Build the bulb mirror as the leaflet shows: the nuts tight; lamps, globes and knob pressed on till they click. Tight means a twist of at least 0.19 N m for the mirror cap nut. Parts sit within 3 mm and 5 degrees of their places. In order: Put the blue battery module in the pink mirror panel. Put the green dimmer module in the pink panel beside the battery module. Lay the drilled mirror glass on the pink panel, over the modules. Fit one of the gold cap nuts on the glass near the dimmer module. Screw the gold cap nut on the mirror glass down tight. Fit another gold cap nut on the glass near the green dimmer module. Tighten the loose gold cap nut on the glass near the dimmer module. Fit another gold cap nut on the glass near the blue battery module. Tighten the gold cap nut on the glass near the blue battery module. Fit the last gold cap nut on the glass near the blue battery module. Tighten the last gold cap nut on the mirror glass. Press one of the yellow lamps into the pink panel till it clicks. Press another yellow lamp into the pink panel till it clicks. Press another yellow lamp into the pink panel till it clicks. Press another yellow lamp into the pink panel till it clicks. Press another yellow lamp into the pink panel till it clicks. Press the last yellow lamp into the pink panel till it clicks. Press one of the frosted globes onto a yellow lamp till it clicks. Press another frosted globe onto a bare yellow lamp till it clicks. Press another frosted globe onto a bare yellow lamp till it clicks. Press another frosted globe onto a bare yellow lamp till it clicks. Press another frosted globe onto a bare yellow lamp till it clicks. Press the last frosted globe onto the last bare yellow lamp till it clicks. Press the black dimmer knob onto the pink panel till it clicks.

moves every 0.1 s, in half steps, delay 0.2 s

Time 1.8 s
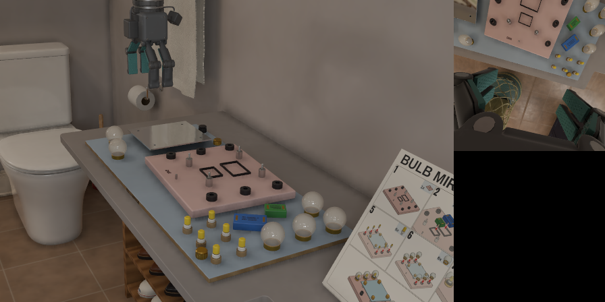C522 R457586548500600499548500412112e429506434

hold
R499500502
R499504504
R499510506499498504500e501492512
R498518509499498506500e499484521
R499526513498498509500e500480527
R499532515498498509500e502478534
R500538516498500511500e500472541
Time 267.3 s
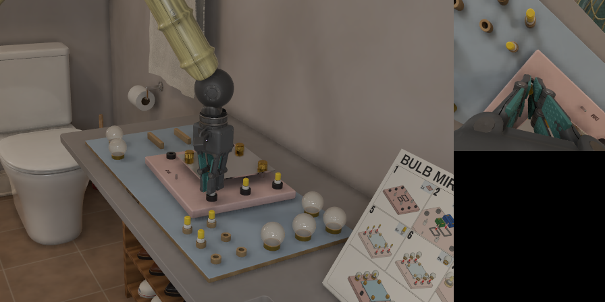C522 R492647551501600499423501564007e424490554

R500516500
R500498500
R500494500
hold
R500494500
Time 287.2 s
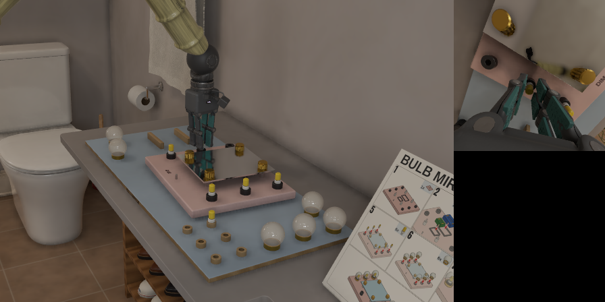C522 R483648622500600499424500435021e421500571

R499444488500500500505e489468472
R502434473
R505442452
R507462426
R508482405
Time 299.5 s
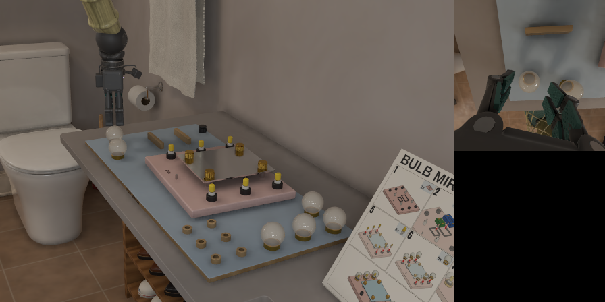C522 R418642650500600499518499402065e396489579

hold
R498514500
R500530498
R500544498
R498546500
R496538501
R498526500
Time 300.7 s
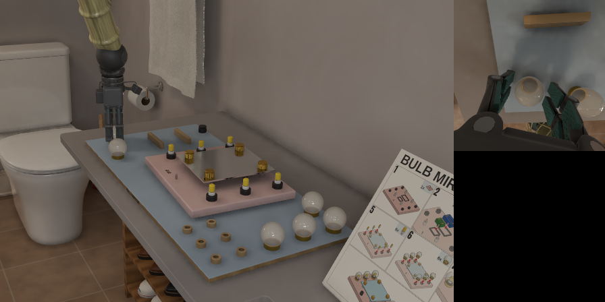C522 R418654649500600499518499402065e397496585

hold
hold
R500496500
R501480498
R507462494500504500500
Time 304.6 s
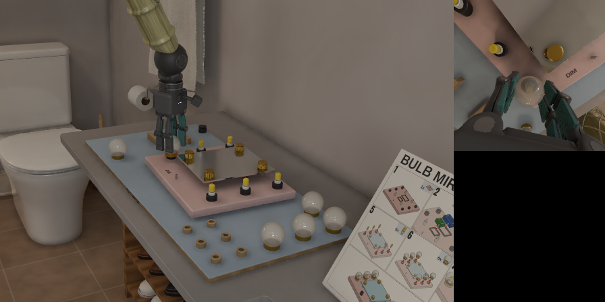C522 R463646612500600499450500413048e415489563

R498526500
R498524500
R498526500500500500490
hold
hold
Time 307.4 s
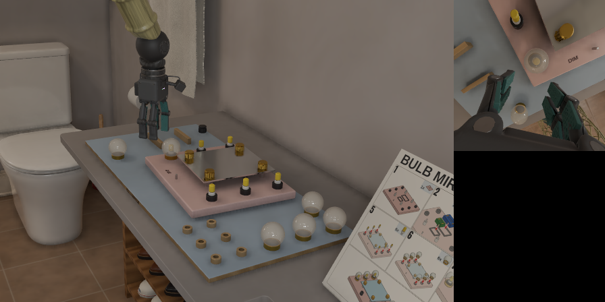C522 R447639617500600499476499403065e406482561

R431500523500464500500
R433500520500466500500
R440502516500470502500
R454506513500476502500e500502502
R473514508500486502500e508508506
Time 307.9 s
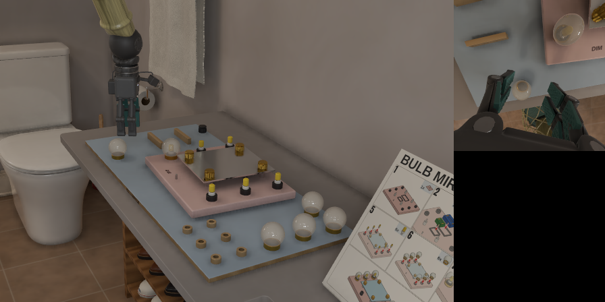C522 R429639622501600499508499400065e400480563

R488520503500494500500e509512512
R496514501e506508509
R498506500e503504503
Re502502500
hold
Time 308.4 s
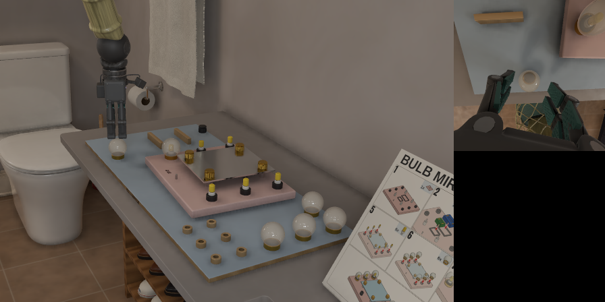C522 R424642624500600499518499402065e401482565

hold
hold
hold
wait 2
R500514500
R500530500
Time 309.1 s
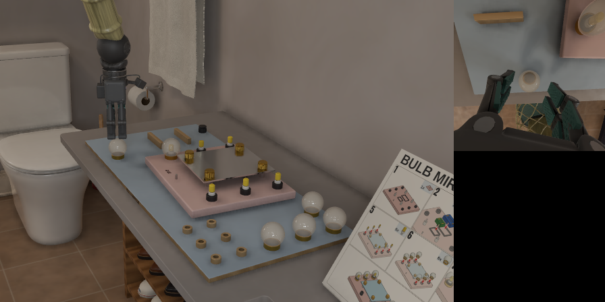C522 R424642624500600499518499402065e401482565

R500544500
R500546500
R500538500
R500526500
R500514500
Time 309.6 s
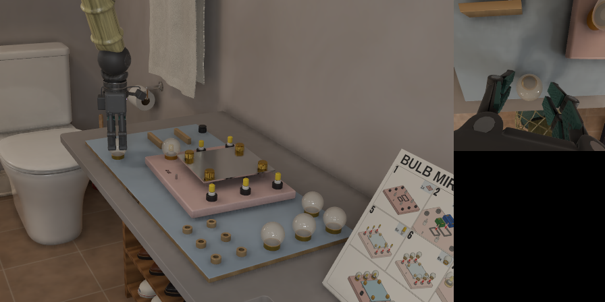C522 R424652624500600499518499402065e403487570

R500506500500500500475
hold
hold
hold
R498496500
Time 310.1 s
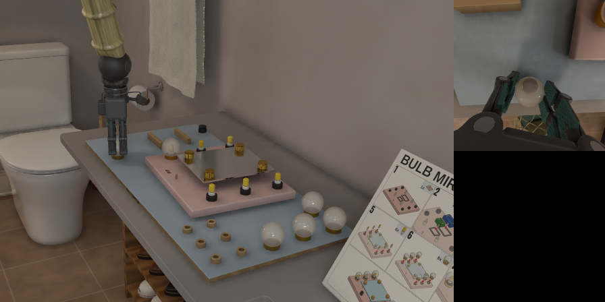C522 R425654624500600499518499402049e404489573

R498478500
R500454500
R504428499
R510412500500504500500
R531414499500516502500
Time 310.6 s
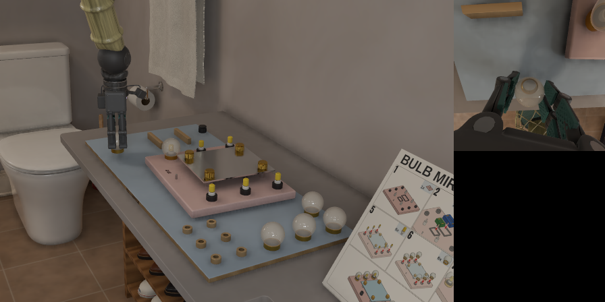C522 R425645624501600499517499402049e402484567

R553430498499528502500
R578456498498540500500
R595478500500548500500e518506496
R600490499500550498500e528516504
R604496496500552498500e525520510
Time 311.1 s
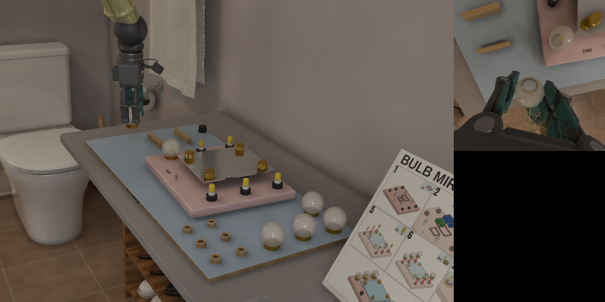C522 R441630624499600499489499401049e402479558

R604498496500552498500
R600498499500552498500
R600500499500552498500
R596504498501550498500
R580516497501540498500
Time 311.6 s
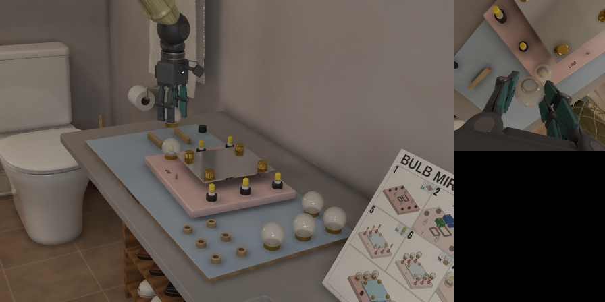C522 R468629623499600499443498418049e410485562

R559530498500530498500
R537544499500520498500
R521548501500512498500
R510544500
R502534500
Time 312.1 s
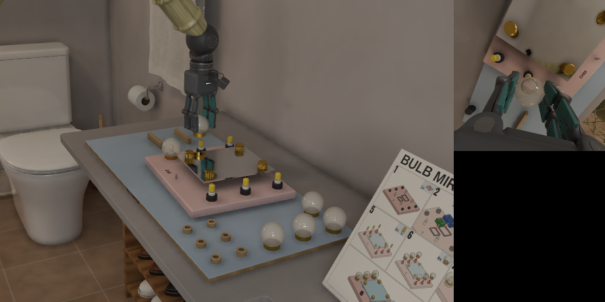C522 R483636622500600499425499434049e415493567

R500518500
R498506500
hold
hold
hold
hold
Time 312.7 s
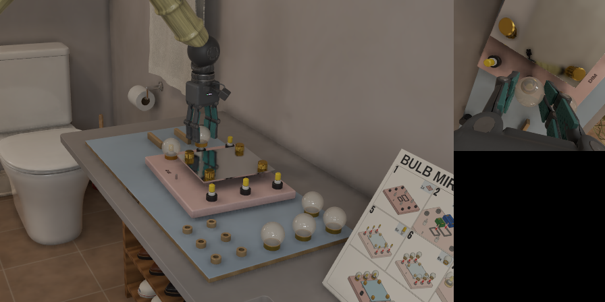C522 R484642622500600499424499435049e418497570

hold
R500508500
R500514500
R502518500e511510502
R500516500e509508502
R500510500e504504501
Re502502500
hold
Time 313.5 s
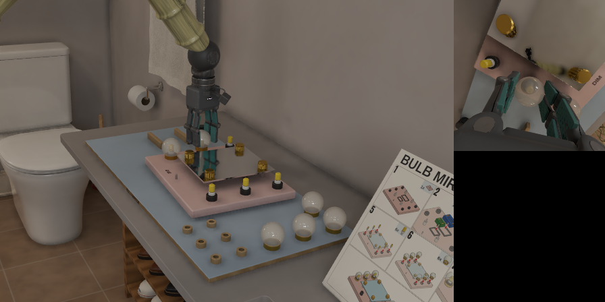C522 R484646622500600499424499435049e420500571

hold
R498510500
R498522500
R500528502
R500526502
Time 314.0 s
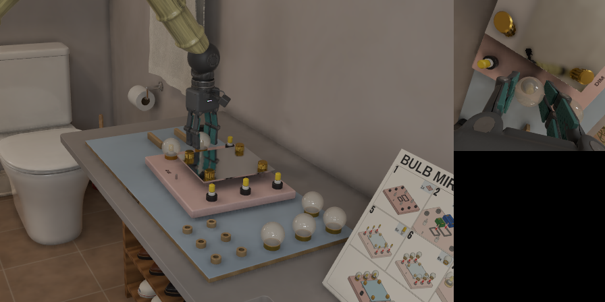C522 R484648622500600499424499435049e421501572

R500526502
hold
R500526502500502500500
hold
R500524502
R500510502
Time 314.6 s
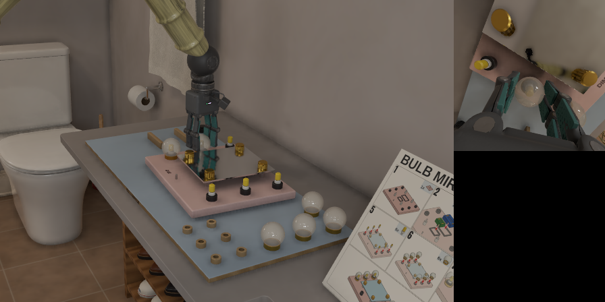C522 R484648622501600499424500435048e421501572

R500498502
R500496502
hold
hold
R500496502500500500513
hold
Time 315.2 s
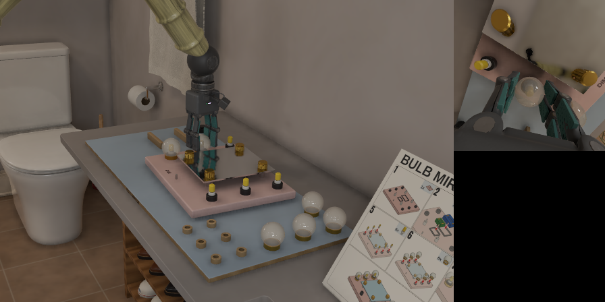C522 R484648622501600499424500435048e420501572

hold
hold
R500488498500500500504
R501470496
R508456484
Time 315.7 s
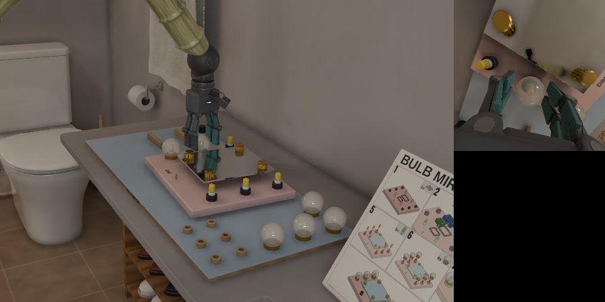C522 R484648622501600499424500435064e420500572

R519456467500502500500
R532468445e516478455
R544488426500504500500e531486447
R553496411500506500500
R552500409
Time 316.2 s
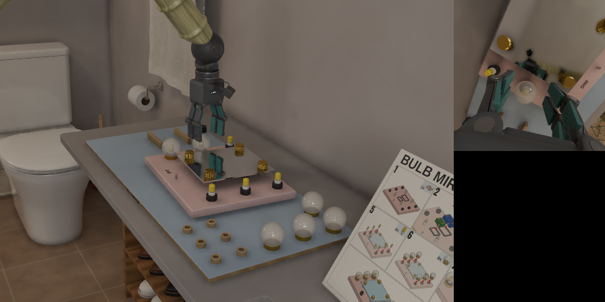C522 R489639613501600499423500436066e422494562

R552500409500504500500
R552500409498504500500
R554500407498506500500
R554500409500506500500e535502440
R554498407e536504436
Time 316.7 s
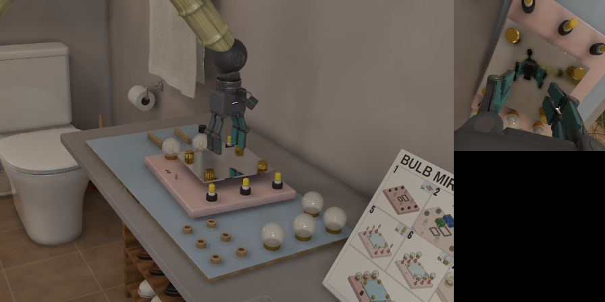C522 R503639589500600499420499440066e431494548

R554498407500504500500e531506441
R553500411500506500500e528508446
R553500411e528510446
R553498411498504499500e528510446
R554498407498504499500e528512444
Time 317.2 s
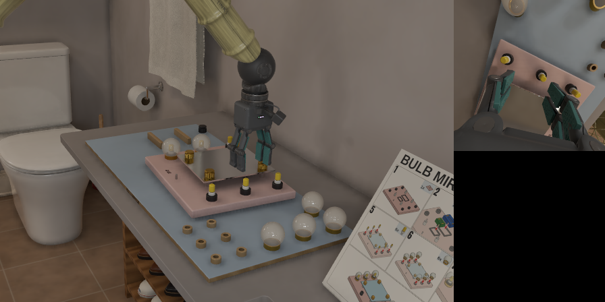C522 R518639564500600500417499444066e440495531

R554500409500506500500e526514446
R552500409e526518446
R551498412500504500500e525518449
R553498411500504498500e524520447
R548502419498504499500e522522454
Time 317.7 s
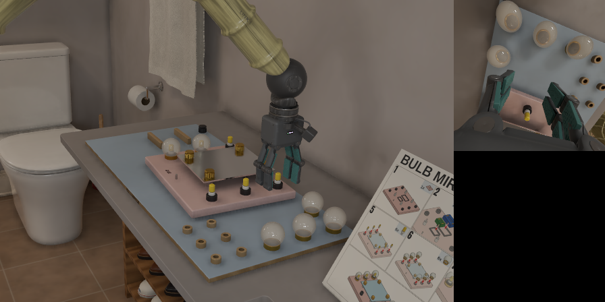C522 R531639542499600500415499447066e446498519

R540504433498504500500
R528510454
R514518472500502498500
R504518489
hold
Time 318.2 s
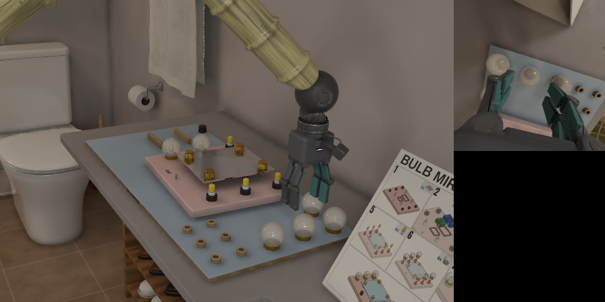C522 R543640522499600499414499450066e453505507

hold
hold
hold
R499500502
hold
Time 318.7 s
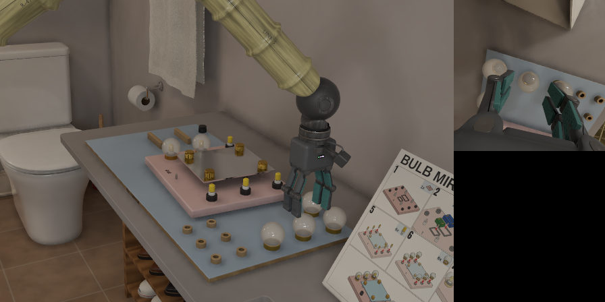C522 R543642521500600499413499450066e453506507

hold
hold
R499514502
R499530504
R499542504
R499544502
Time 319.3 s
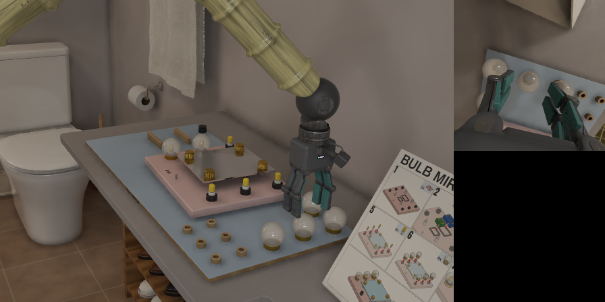C522 R543644521500600499414499450066e454508507

R498538500
R499524502
R499512502
R499504502
hold
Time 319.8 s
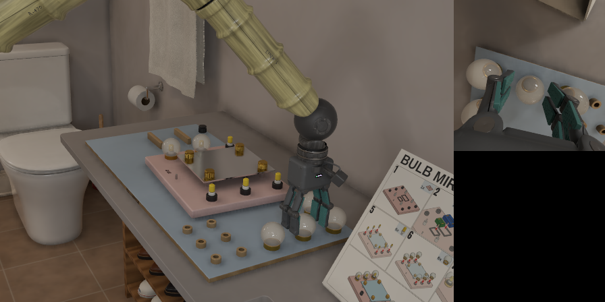C522 R543654522500600499414499450066e457512509

R498498500500500500474
hold
hold
hold
R498496500
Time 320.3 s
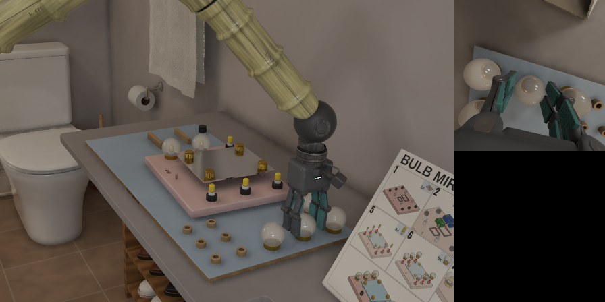C522 R543654522500600499414499450049e458513509

R497480503
R491460506
R473450515
R455454525
R435462538e458448514
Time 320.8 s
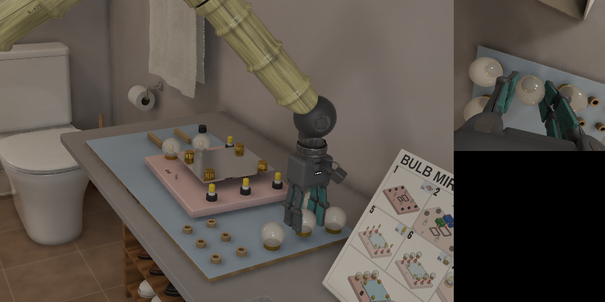C522 R542649523500600499414499450048e454507509

R420468546
R415472547
R413472550
R414474551
R416474551
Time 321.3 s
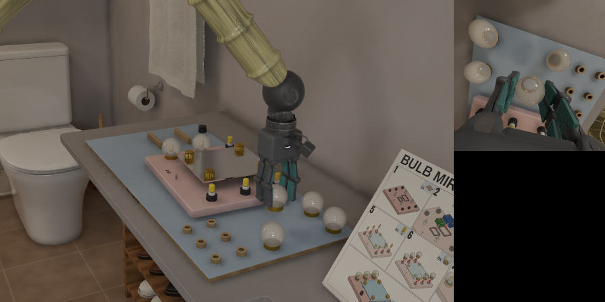C522 R523640533500600499413500450048e441493516

R415474549
R415476549e450460524
R423482547
R437496540
R459518526
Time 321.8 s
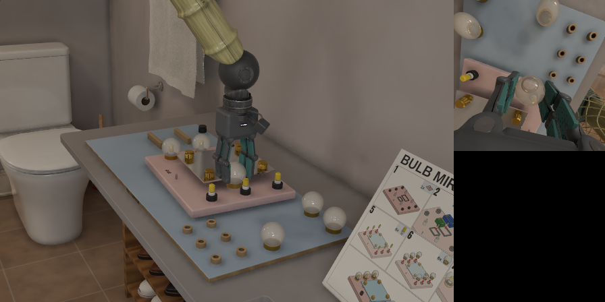C522 R500634547500600499413500450048e427481524

R475538516
R489542507
R496534501
R500518500
hold
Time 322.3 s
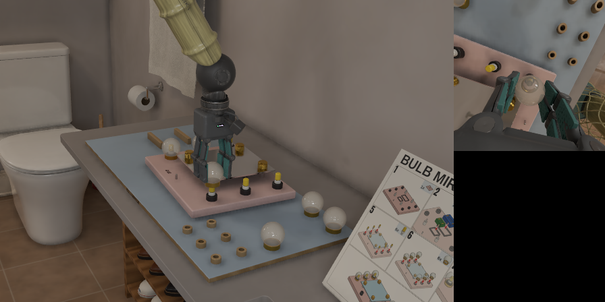C522 R492641552500600499413499450048e428484529

hold
hold
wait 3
R498508500
R497516503502500501500
R498520500
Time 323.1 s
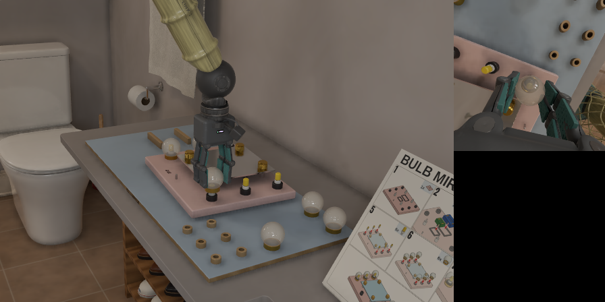C522 R492642552500600499413499450048e429484529

R500518500
hold
hold
R501504504
R501504506
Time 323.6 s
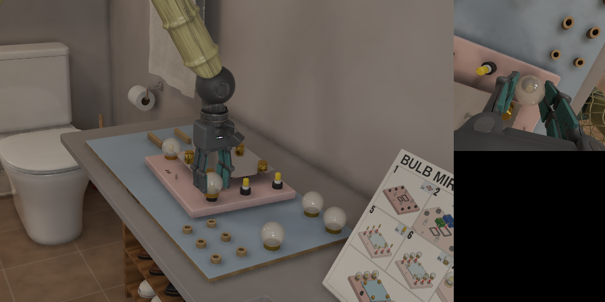C522 R492645552499600500413499450048e431486529

hold
R501498504
hold
hold
R499498502
R499500502
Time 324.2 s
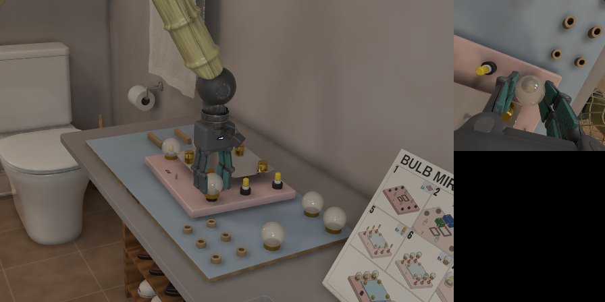C522 R492646552499600500413499450048e432487530

hold
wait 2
R500510502
R500520502
R500526500
R500524500
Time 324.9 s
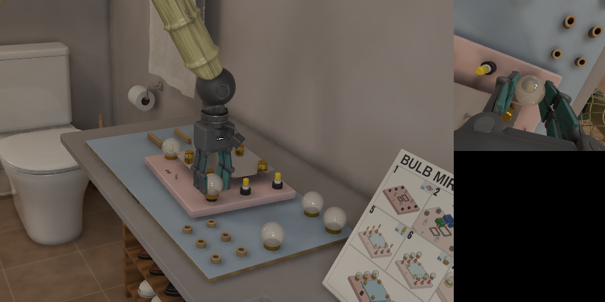C522 R492648552499600500413499450048e433488530

R500524500
R500526502
hold
hold
R500510502
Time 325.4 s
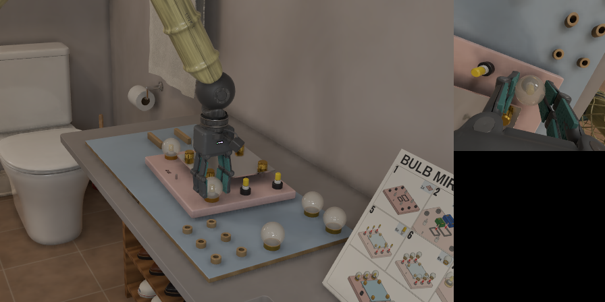C522 R492649552499600500414499450048e433489531

R500498502
R500496502
R500494502
hold
R500494500
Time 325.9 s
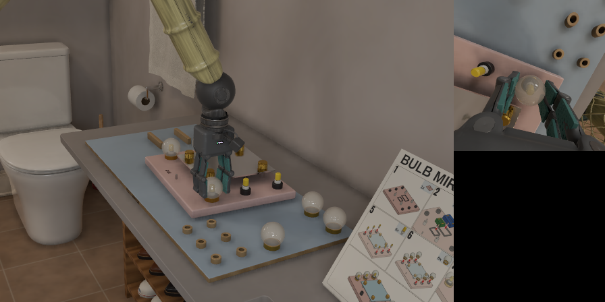C522 R492649552499600500414499450048e433488531

R500494500500500500513
hold
hold
hold
R500498500
R500478498e490488486
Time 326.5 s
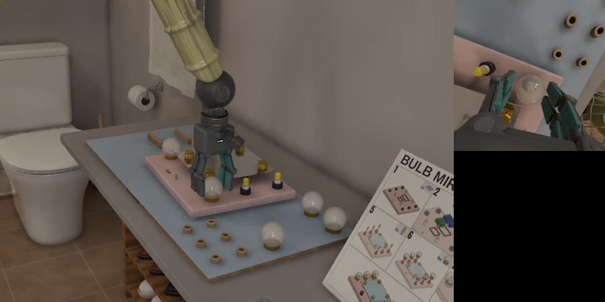C522 R492648552499600500414499450061e433488531

R504458493500500500505
R517450477
R534456461
R551474438
R563492421
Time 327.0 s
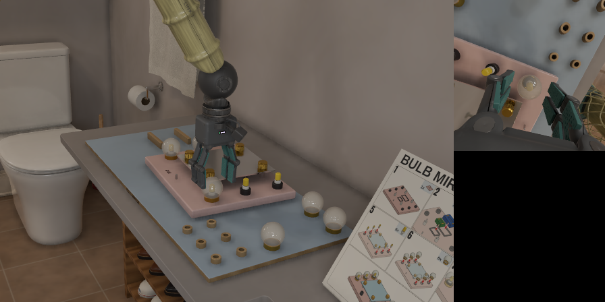C522 R495639549499600500414499450066e429483524

R570502413e537522438
R570504413500500498500e537524438
R568504414e534526443
R566502416e533528447
R560504424e528528454
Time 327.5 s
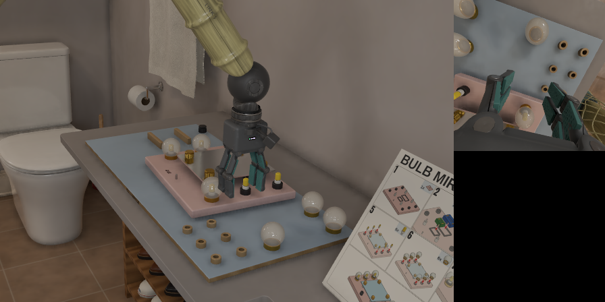C522 R512638527499600500414499450066e438488508

R549508437e525524465
R530516462e520522481
R514520482e517518494
R503514495e509510502
Re502502501
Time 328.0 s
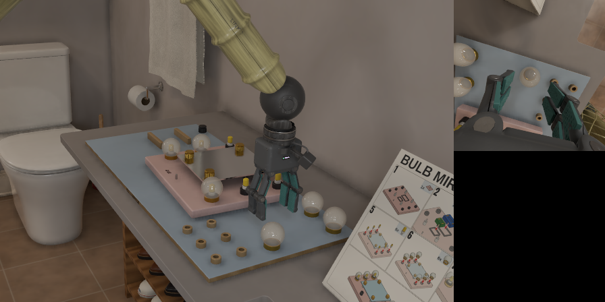C522 R525641511499600500414499450066e444495499

hold
R499498502
R501500504
hold
hold
